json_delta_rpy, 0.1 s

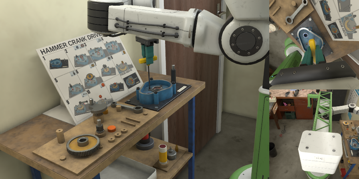R 128 -483 1019, 0 0 -100, -31 -95 0, 15. Base. Camera 983 283 1376, -65 -65 -38, -68 73 -7

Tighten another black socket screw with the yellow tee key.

{"arm": {"rotation": {"roll": 0.0, "pitch": 0.0, "yaw": 11.7}, "grip": 0.00}}
